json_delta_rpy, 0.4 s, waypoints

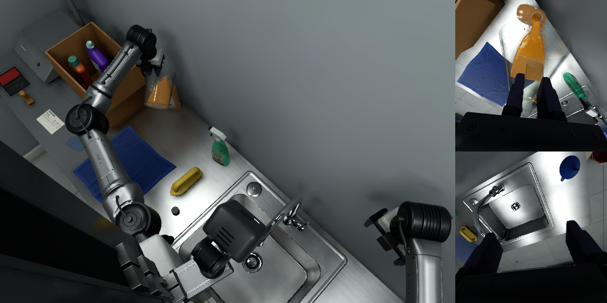R 550 -140 550, 0 0 -100, 0 -100 0, 94. L 316 774 365, 4 4 -100, 79 -62 1, 22. Base. Camera 156 -99 1386, 20 39 -90, 86 -50 -2

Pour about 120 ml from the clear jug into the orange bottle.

{"right": {"position": {"x": 0.0, "y": 0.1, "z": 0.0}}, "left": {"position": {"x": -3.4, "y": -5.1, "z": -2.8}, "rotation": {"roll": 1.7, "pitch": -1.2, "yaw": -0.3}, "grip": 0.00}, "base": {"forward": 0.0, "left": 0.2, "turn_left": 0.0}}
